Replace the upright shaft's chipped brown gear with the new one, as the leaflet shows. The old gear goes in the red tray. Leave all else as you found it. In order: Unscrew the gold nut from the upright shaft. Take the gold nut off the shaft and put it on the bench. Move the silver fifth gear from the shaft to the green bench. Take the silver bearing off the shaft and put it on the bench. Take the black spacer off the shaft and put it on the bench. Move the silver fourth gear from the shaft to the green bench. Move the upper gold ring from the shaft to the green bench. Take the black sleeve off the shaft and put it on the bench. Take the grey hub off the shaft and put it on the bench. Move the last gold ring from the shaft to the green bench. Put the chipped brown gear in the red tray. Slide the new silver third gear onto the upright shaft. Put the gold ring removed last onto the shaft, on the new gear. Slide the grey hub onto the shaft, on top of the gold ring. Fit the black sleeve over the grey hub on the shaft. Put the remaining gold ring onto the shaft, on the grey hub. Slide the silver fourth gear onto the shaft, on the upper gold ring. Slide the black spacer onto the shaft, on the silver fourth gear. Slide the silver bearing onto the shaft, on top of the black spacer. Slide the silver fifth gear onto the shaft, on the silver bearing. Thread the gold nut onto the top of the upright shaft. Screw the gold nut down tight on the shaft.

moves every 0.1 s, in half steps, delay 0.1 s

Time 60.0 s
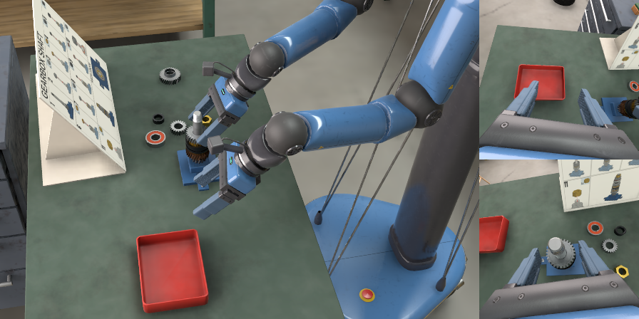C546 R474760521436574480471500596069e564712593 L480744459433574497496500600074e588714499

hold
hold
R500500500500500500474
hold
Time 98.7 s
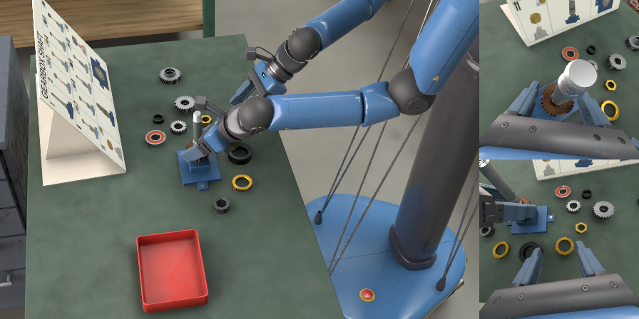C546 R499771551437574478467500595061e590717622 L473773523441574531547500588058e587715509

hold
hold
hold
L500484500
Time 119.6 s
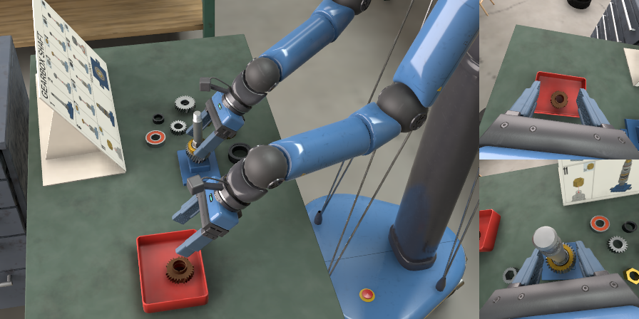C546 R474769521436574480470500595061e563711591 L471751441434574490484500599068e577710491

hold
hold
R516490506
R533480512
R548472517
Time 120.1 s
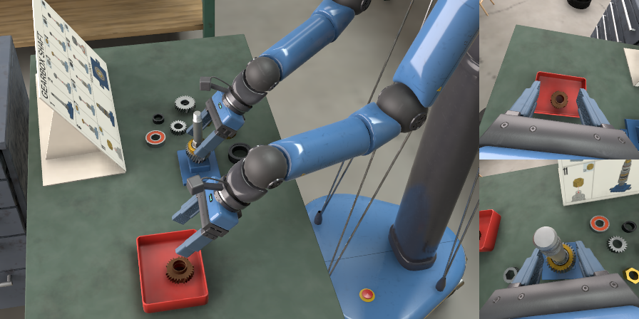C546 R476768522436575480470500595061e566713594 L471751441434574490484500599068e577710491

R557470511501498502492
R551482476501490502500
R541500437500480500500
R526516413500474500500
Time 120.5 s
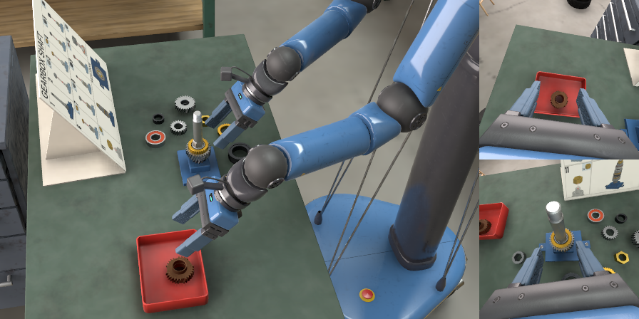C546 R487763519437574477465500594057e571714596 L472751442434574489484500599068e577710491

R514526405500472500500
R509532403499472498500
R506536411499472498500
R504536433499472498500
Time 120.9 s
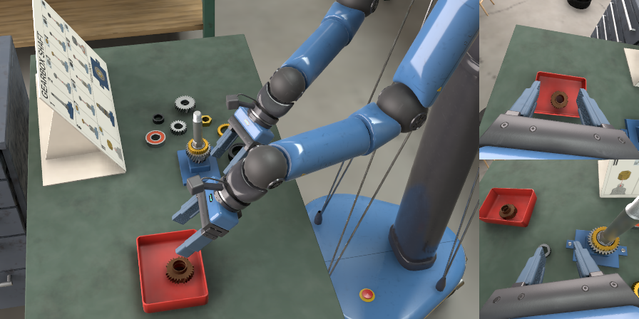C546 R490769498443574465447499585053e565709584 L471751441434574490484500599068e577710491

R501532456500474500500
R499520481498484501500
hold
R500500500
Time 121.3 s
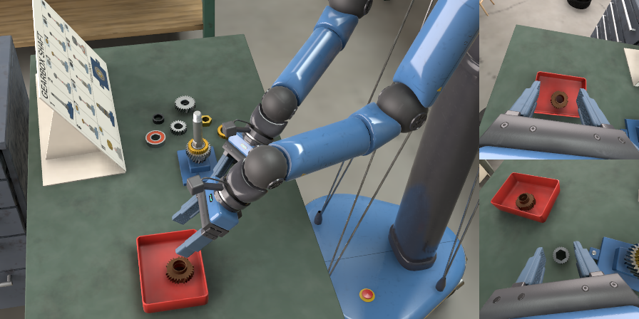C546 R490775490449574456435500576053e561707580 L471751441434574490484500599068e577710491

hold
R499504498
R495526493
R489550489
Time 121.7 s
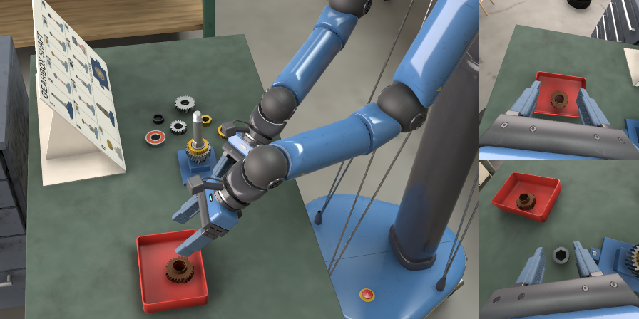C546 R490776490449574456435500576053e560705578 L472751441434574490484500599068e577710491

R491548493
R497532497
hold
R503502501
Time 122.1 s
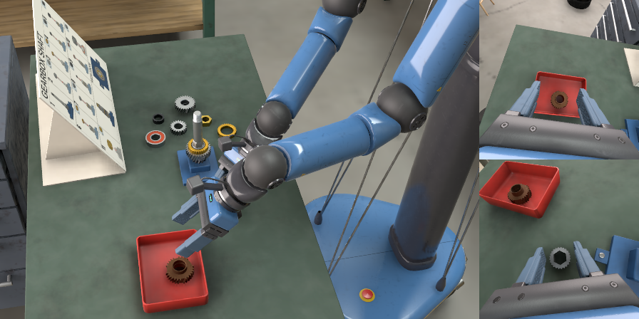C546 R488785488449574456435500576053e556700572 L471751441434574490484500599068e577710491

hold
R501500502500498500474
hold
hold
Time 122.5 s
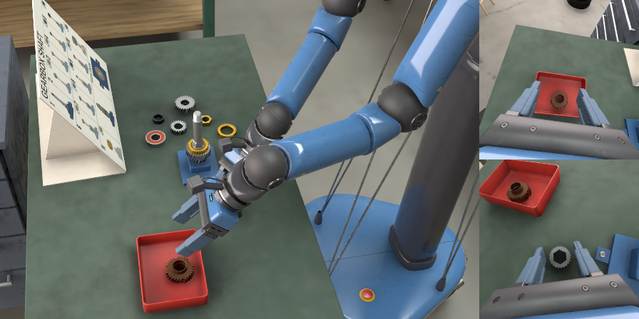C546 R488785489449574456434500575052e556701572 L472751441434574490484500599068e577710491

hold
hold
hold
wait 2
R500478500
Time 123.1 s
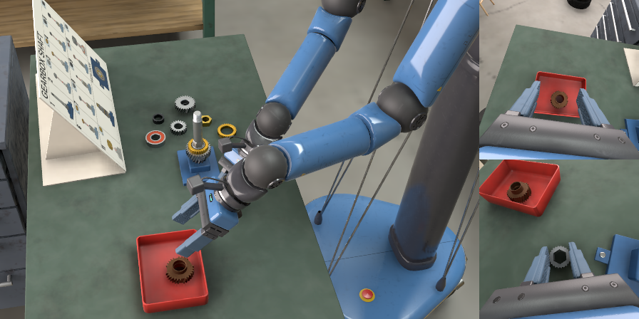C546 R488785489450574456434500575037e556701572 L472751441434574490484500599068e577710491

R500454500500502500500
R499434503500508500500
R499420507500512500500
R495414513500516500500
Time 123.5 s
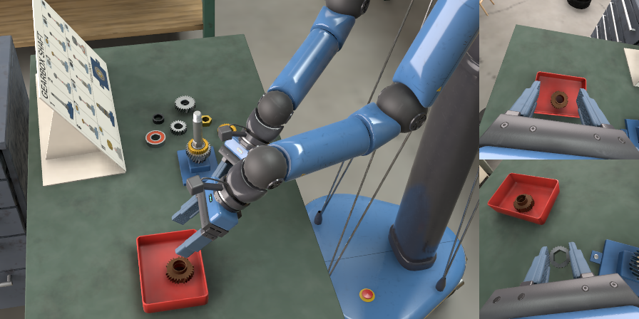C546 R488774489448574458437500578037e559704577 L471751441434574490484500599068e577710491

R491414519500516500500
R486418528501516502500
R482422536501516502500
R478426542500516500500
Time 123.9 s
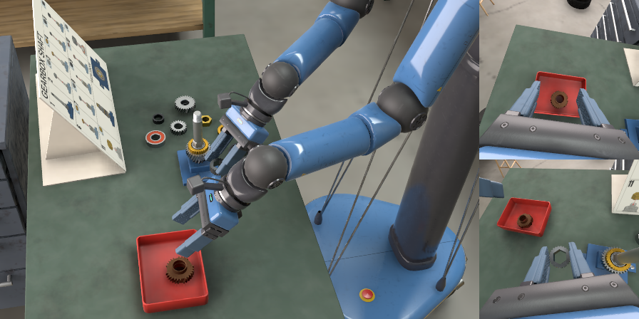C546 R486754495443574465448500585037e563708583 L471751441434574490484500599068e577710491

R473432550500518500500
R471440560500518500500
R469446565500516500500
R466458569500516500500
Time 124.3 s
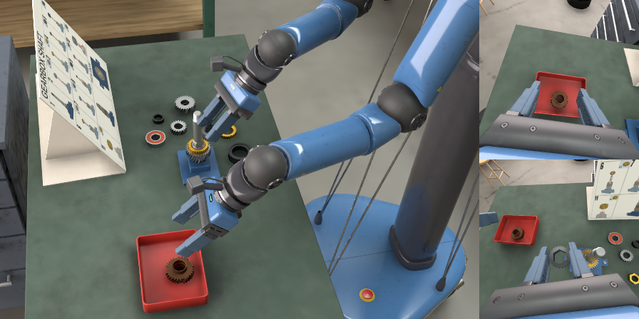C546 R480740508439574472458501591037e563710587 L471751441434574490484500599068e577710491

R466470569501518502500
R472486557503518501500
R480504541502516499500
R489514520
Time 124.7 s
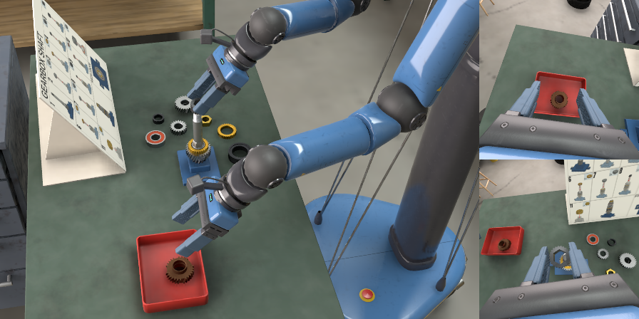C546 R474737520436574480470500595037e563711590 L471751441434574490484500599068e577710491

R498518505
R500512500
hold
hold
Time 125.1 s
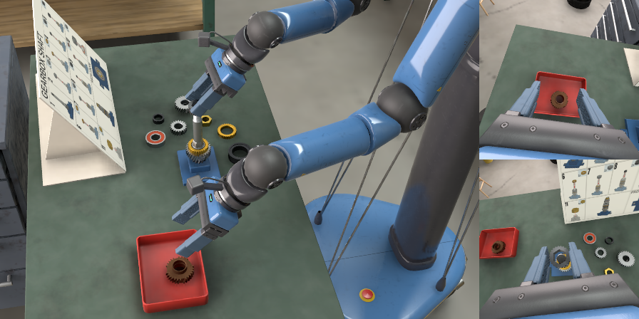C546 R474740521436575481471500596037e563711591 L471751441434574490484500599068e577710491

hold
R503510501
R503524501500502500500
R503528501
R500528500
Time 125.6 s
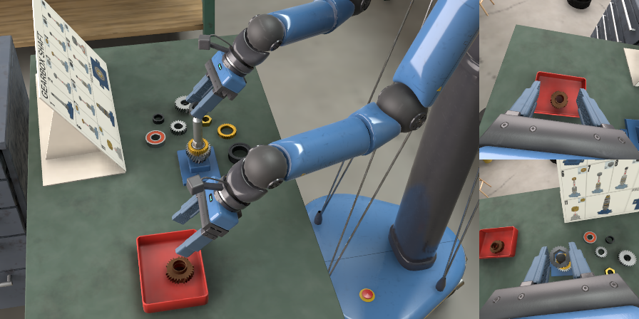C546 R474743521436575481472500596037e563711591 L471751441434574490484500599068e577710491

R500528500
R501530502
R503542501
R500552500
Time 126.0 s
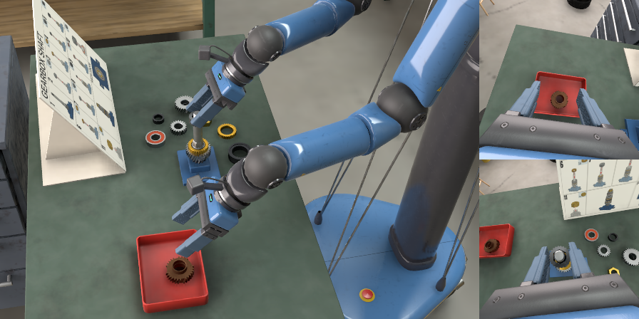C546 R474750521436575482472500596037e564712592 L471751441434574490484500599068e577710491

R500552500
R501546502
R503538501
R502530499
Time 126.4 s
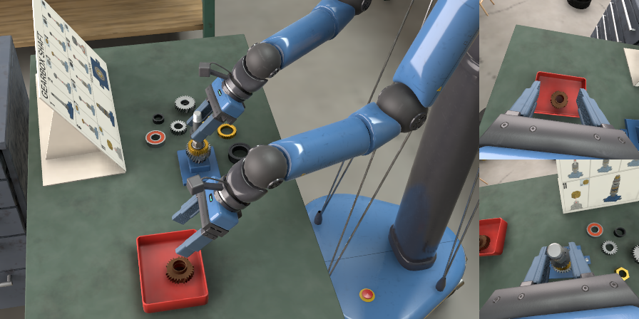C546 R474761521436575482472500596037e564712592 L471751441434574490484500599068e577710491

R502522499
R503518501
R501510502
hold
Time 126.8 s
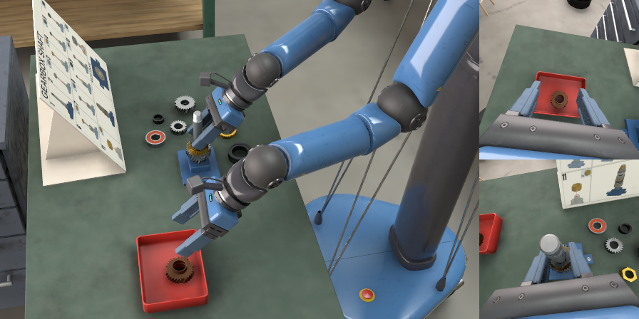C546 R474766521436574481472500596037e564711592 L471751441434574490484500599068e577710491

R503502501500500500500
hold
R500502500500500500514
hold
hold
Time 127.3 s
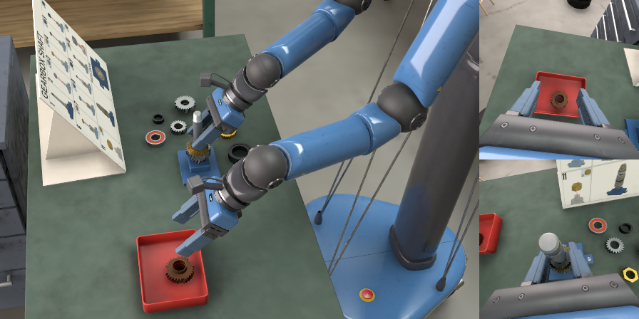C546 R474766521435574481472500596037e564711592 L472751441434574490484500599068e577710491

hold
hold
hold
hold
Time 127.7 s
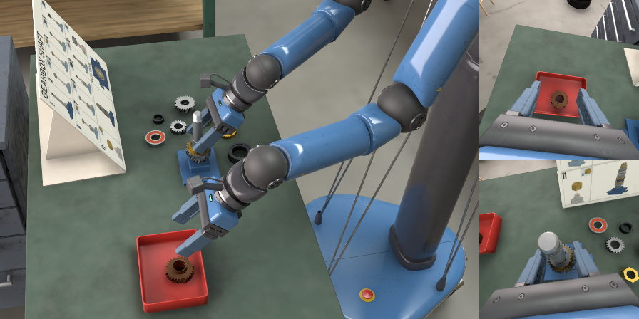C546 R474767521436574481472500596051e564711592 L471751441434574490484500599068e577710491

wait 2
R518490506
R535480511500500500522
R549472514
R557470517
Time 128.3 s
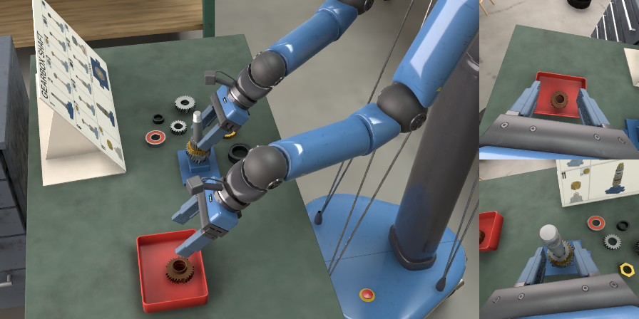C546 R479764522436574481472500596051e569714596 L471751441434574490484500599068e577710491

R567490526500492500500
R573514530500484500500
R567540530500482500500
R557558528500480500500
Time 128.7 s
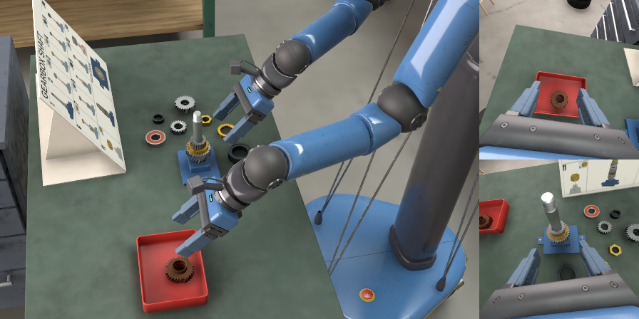C546 R494763528437574476464500593073e579717608 L472751441434574490484500599068e577710491

R536558519500480500500
R516546508500482500500
R505526502500490500500
hold
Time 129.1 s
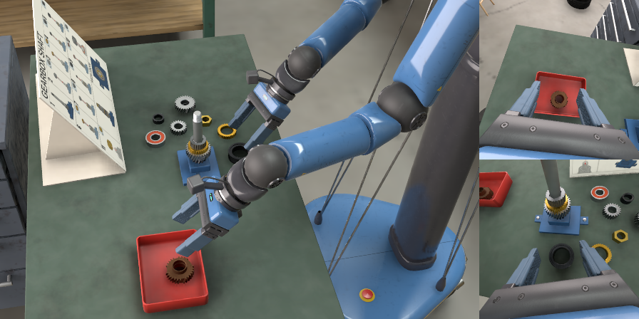C546 R501774531441574468452500588073e583717613 L472751441434574490484500599068e577710491

hold
hold
R493528494
R485554491
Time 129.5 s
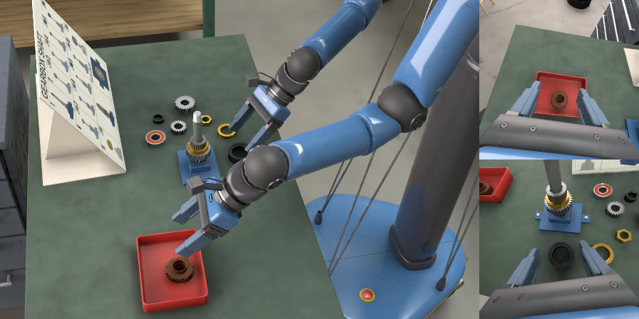C546 R501776531441574468452500588073e582717612 L472751441434574490484500599068e577710491

R487548495
R495532498
R499516498
R502504499500498500500
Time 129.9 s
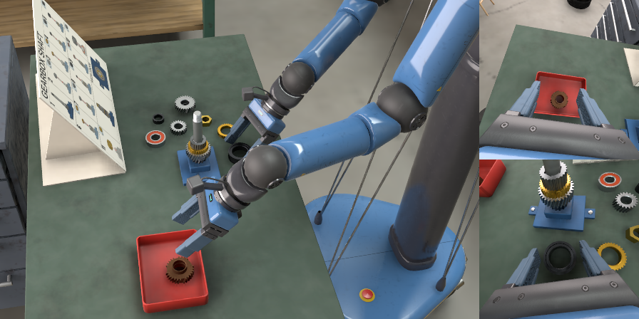C546 R498785530441574468452500588073e579717609 L471751441434574490484500599068e577710491

hold
R501498502500500500475
hold
R500502500
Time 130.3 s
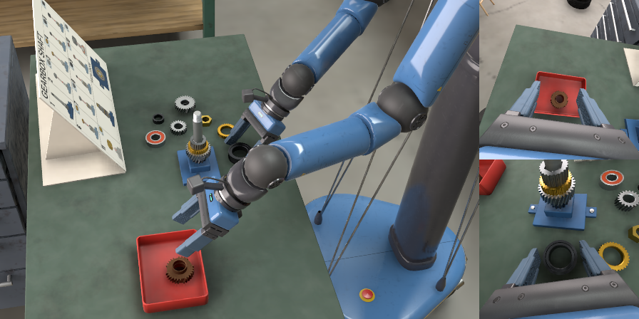C546 R499785530441574467451500587073e579717609 L472751441434574490484500599068e577710491

R500502500
hold
hold
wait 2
R500478500
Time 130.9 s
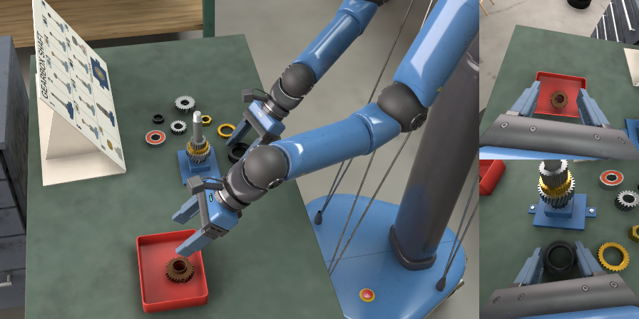C546 R498785530441574467451500587057e579717609 L472751441434574490484500599068e577710491

R500452500
R497426499500504500500
R496412500500508500500
R492402497500510500500
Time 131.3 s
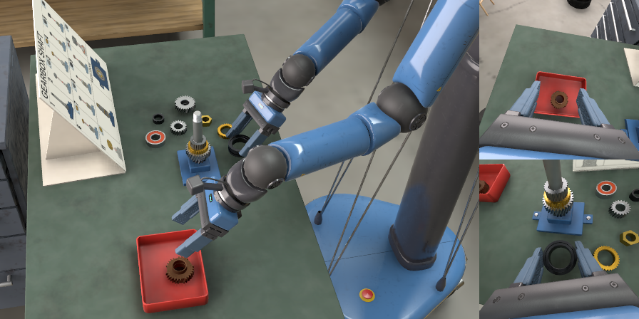C546 R498774530441574469453500588057e581717611 L471751441434574490484500599068e577710491

R484402494500510500500
R476404490500508500500
R469406487500508500500
R456410484500510500500
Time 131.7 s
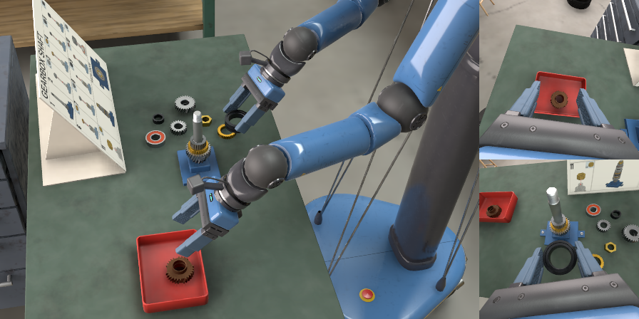C546 R494753529439575473459500591057e578717607 L472751441434574490484500599068e577710491

R446420479500510500500
R435436473501510502500
R429456471501510502500
R441482477498508501500
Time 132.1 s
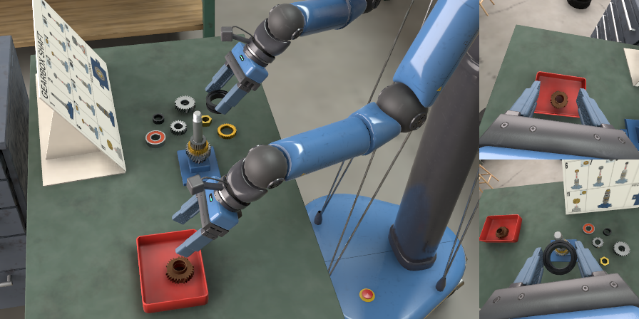C546 R481737524437574478466500594057e566713594 L472751441434574490484500599068e577710491

R461504484498508501500
R482516493
R496518500
R503510503500500500500
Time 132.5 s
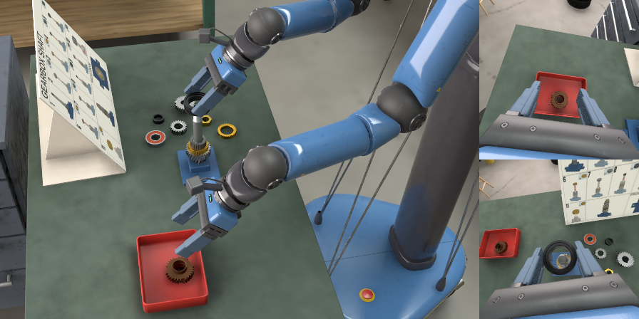C546 R474738520436574480471500596057e563711591 L471752441434574490484500599068e577710491

R503502501
hold
hold
R500534500
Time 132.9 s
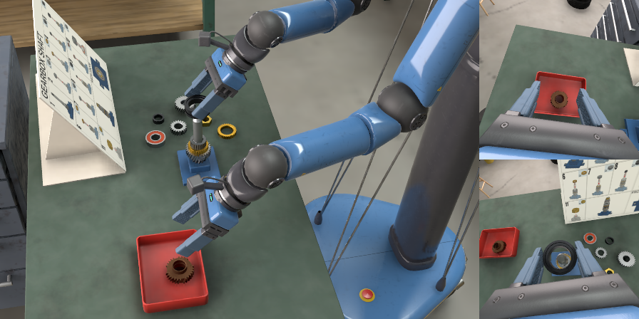C546 R474740521436574480471500596057e563711591 L472751441434574490484500599068e577710491

R500568500
R501578502
R503574501
R503560501
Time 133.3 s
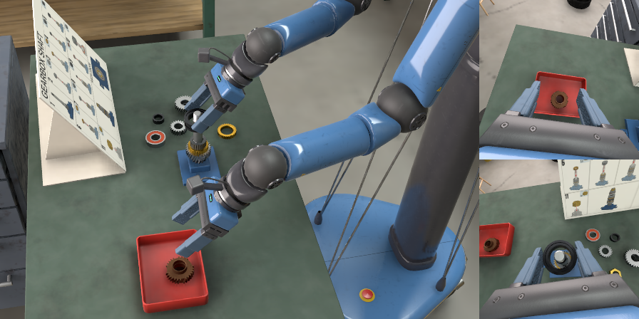C546 R473754521436574480471500596057e564712592 L471751441434574490484500599068e577710491

R503544501
R501534502
R501528502
R502522499
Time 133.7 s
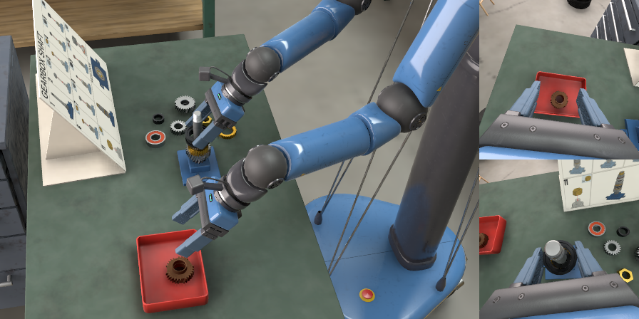C546 R473764521436574480471500596057e564712592 L471751441434574490484500599068e577710491

R502518499
R503510501
hold
hold
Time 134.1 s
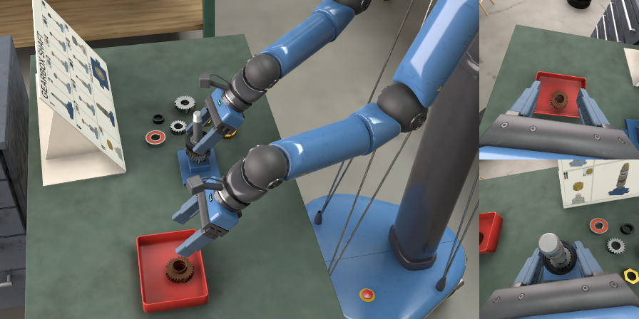C546 R474767521436574480470500596057e564711592 L471751441434574490484500599068e577710491

hold
R500502500500500500514
hold
hold
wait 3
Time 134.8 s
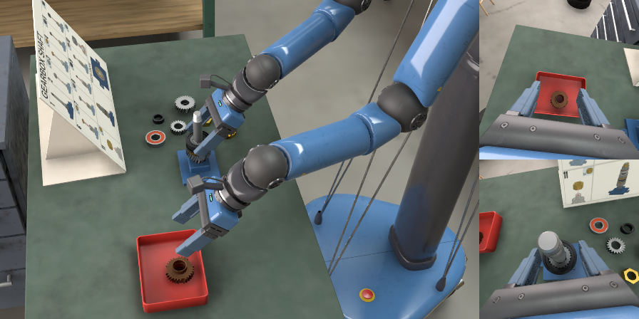C546 R474767521436574480470500596071e564711592 L471751441434574490484500599068e577710491

hold
hold
R516490506
R533480512
R548472517
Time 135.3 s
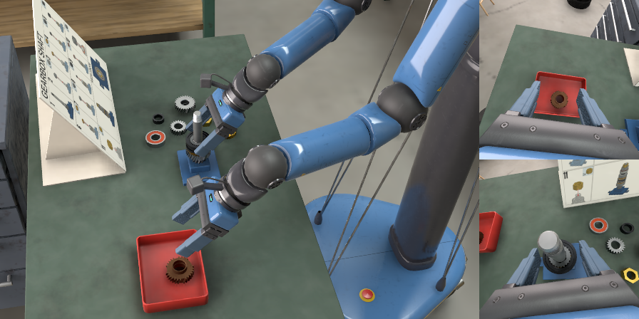C546 R476766522436574480470500596071e566713594 L471751441434574490484500599068e577710491

R557470522500500500492
R552482541
R543500560
R531520574
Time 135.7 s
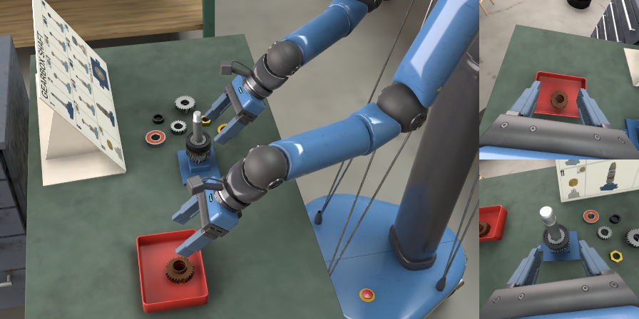C546 R487761529436574480470500596071e576716605 L472751441434574490484500599068e577710491

R521532580
R514540579
R511544571
R505542552
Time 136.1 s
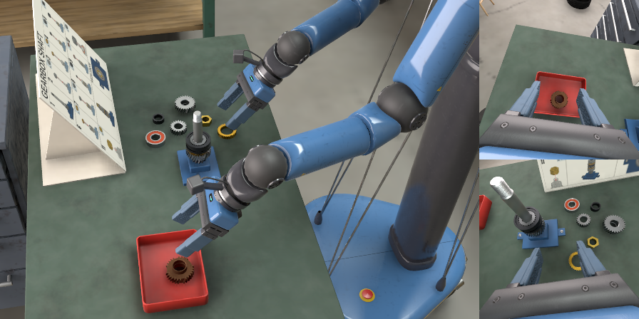C546 R492768546436574480470500595063e585717616 L471751441434574490484500599068e577710491

R501536532
R499522513
hold
R500500500
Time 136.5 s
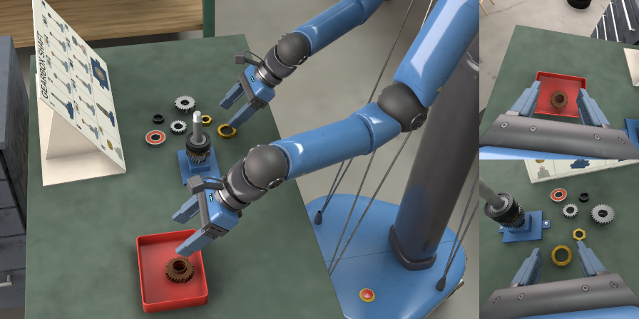C546 R492775552436574480470500595063e587717618 L472751441434574490484500599068e577710491

hold
R500504500
R492528497
R485550495
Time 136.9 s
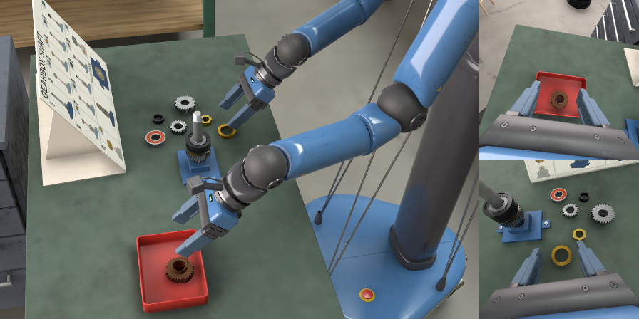C546 R492776552436574480470500596063e586717617 L472751441434574490484500599068e577710491

R488546497
R493532499
R500516500
hold
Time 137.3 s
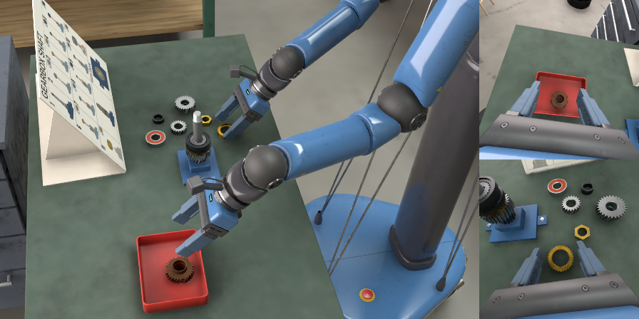C546 R490785551436574480471500596063e583717615 L471751441434574490484500599068e577710491

hold
R500500500500500500473
hold
hold
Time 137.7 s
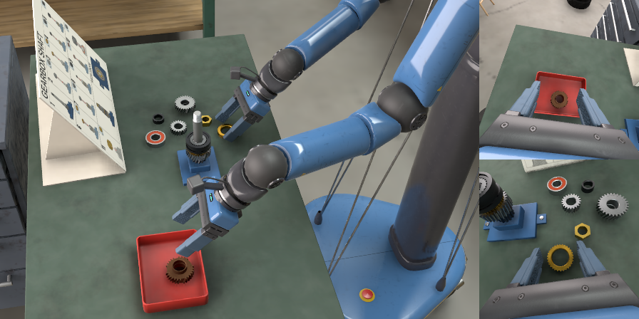C546 R490785551436574480470500596063e583717614 L472751441434574490484500599068e577710491

hold
hold
hold
hold
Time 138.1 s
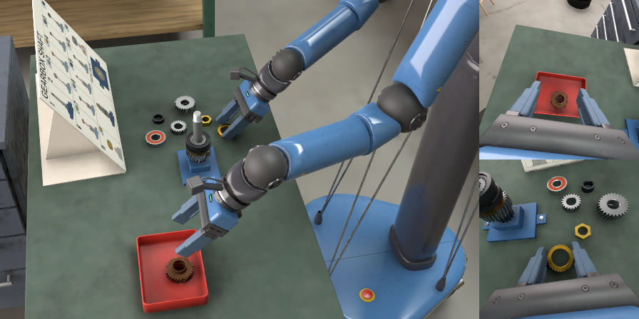C546 R490785551436574480470500596047e583717614 L471751441434574490484500599068e577710491

hold
R500476500
R500452500
R499434498
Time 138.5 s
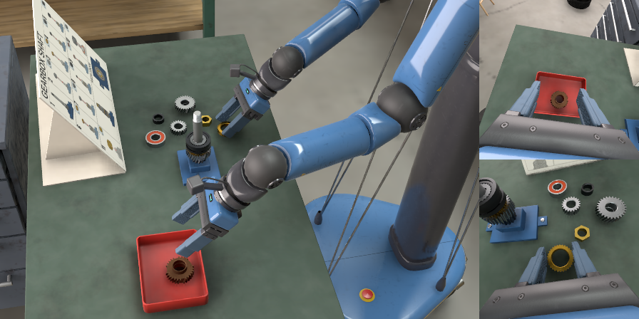C546 R490780551436574480470500596047e584717615 L471751441434574490484500599068e577710491

R498422494
R495416489
R490416482
R485418474
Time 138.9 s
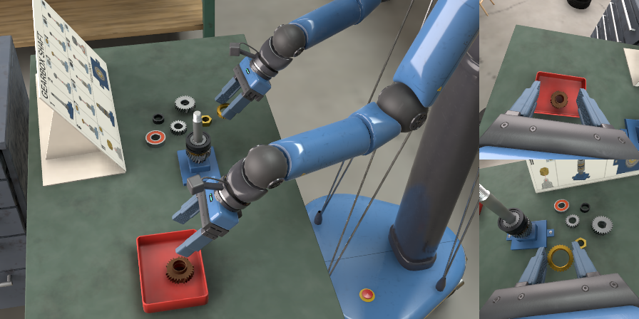C546 R489762549436574480470500596047e584717615 L472751441434574490484500599068e577710491

R482422467
R478426457
R475432452
R472440444
